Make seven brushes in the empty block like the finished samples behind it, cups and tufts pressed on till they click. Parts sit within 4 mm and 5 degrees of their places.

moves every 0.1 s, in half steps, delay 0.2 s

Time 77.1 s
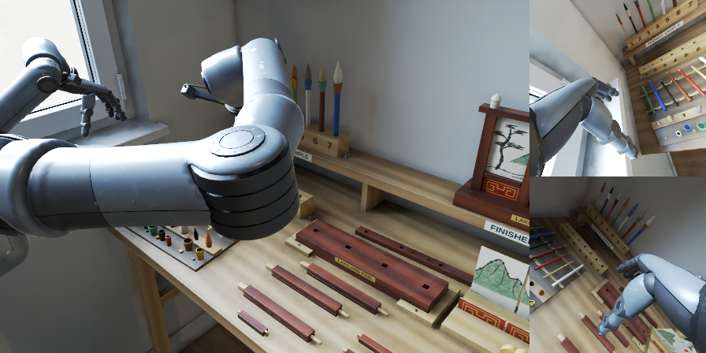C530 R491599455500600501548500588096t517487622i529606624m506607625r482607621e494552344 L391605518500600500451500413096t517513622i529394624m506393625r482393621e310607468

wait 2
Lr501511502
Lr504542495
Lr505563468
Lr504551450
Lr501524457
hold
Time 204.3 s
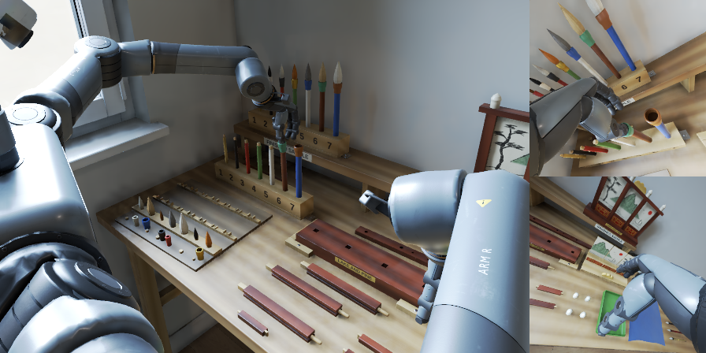C530 R560612363500600500587500550096t517487622i529606623m506607625r482607621e505564268 L508626527502600500446501416027t516476624i525432625m506432625r487460566e409556486

Lt500498499
hold
hold
hold
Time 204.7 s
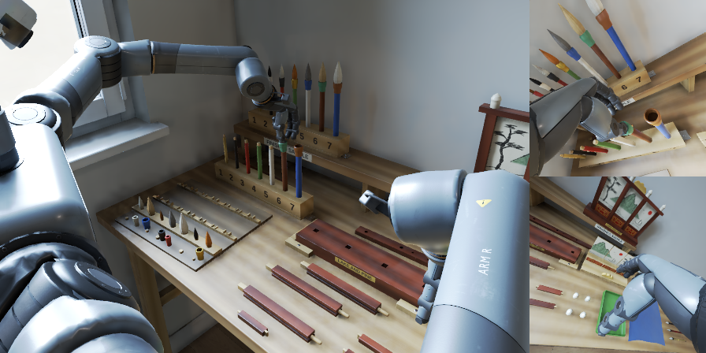C530 R560612363500600500587500550096t517487622i529606623m506607625r482607621e505564268 L508626527502600500446501416025t517474623i525432625m506432625r487460566e409556486

L502502501495500504500
L505504503488500507500
L507506504485500509500t501500500
L505506503483500511500
L505506503483500511500
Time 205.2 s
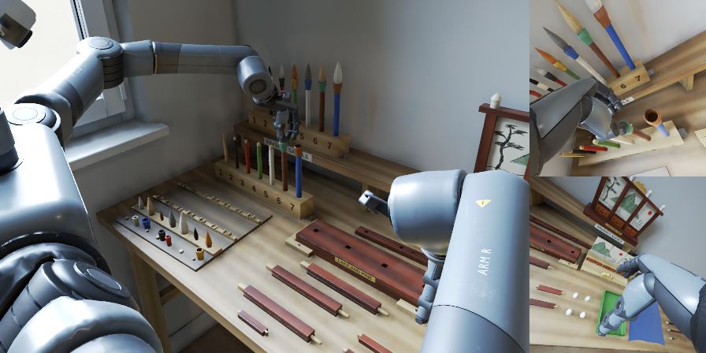C530 R560612363500600501587500550096t517487622i529606623m506607625r482607621e505564268 L509627528498600495446495416025t517474623i525432625m506432625r487460566e413558486

L504506505486500510500
Lt500501501
hold
L499500497500500500500
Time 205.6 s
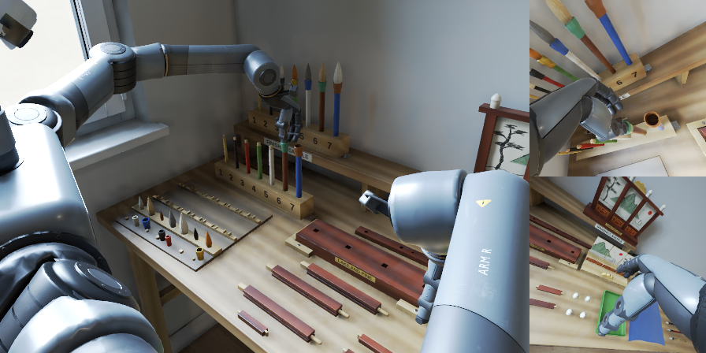C530 R560612363500600501587500550096t517487622i529606623m506607625r482607621e505564268 L509628528491598483447481417025t517474623i525432625m506432625r487460566e418560486

Lt499501500
L500502500
hold
hold
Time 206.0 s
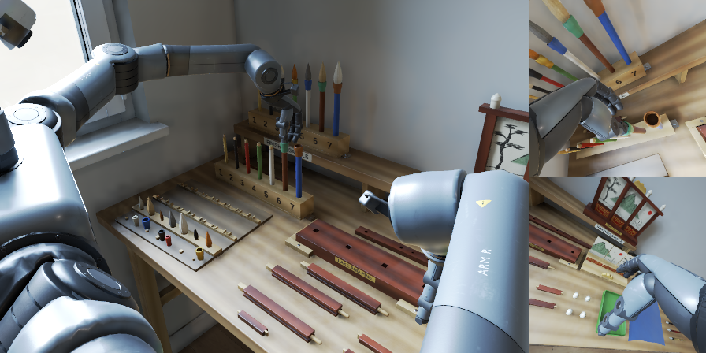C530 R560612363500600501587500550096t517487622i529606623m506607625r482607621e505564268 L509628528490598483447481417026t517475624i525432625m506432625r487460566e418560486

hold
L500506500
L500510500
L499516502t500499500
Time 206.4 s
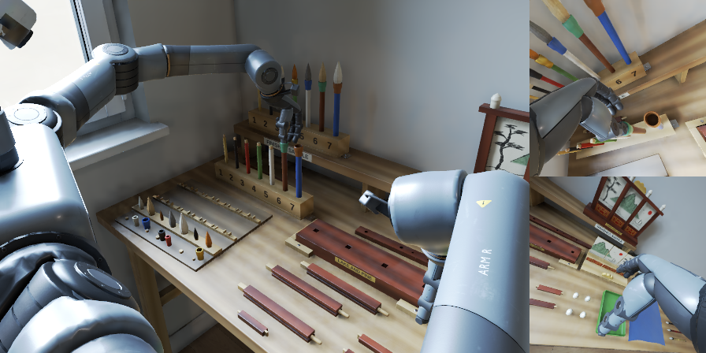C530 R560612363500600501587500550096t517487622i529606623m506607625r482607621e505564268 L509628528491598483447481417027t517475624i525432625m506432625r487460566e418561486

L498522503
L496526502
L496530502
hold
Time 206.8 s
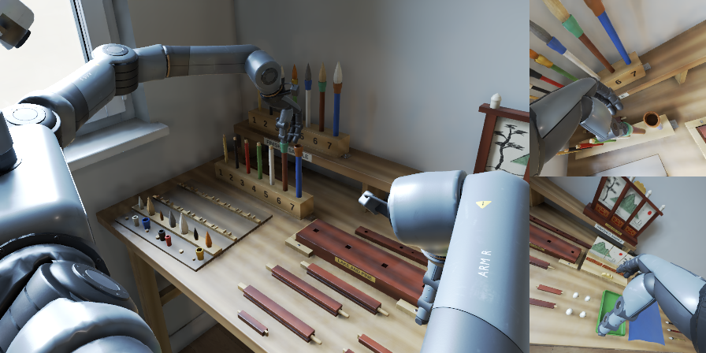C530 R560611363500600501587499550096t517487622i529606623m506607625r482607621e505564268 L509628528491598483447481417027t516476624i525432625m506432625r487460566e418561486

Lt501498500
hold
Lt501497500
L497530505
L498534506
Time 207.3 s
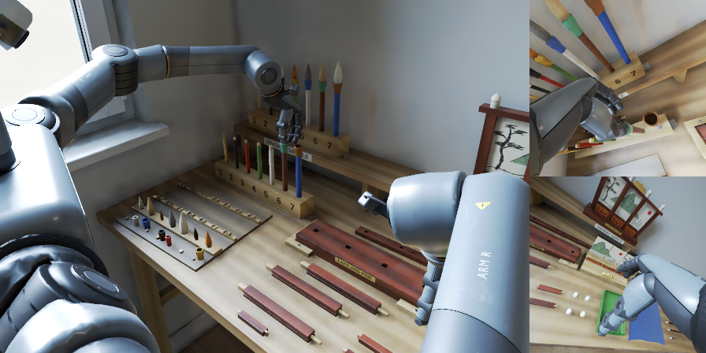C530 R560611363500600501587499550096t517487622i529606623m506607625r482607621e505564268 L509628527491598482447480418027t517475623i525432625m506432625r487460566e418561486

L498540506
Lt501497500
Lt501496500
hold
Lt501495500
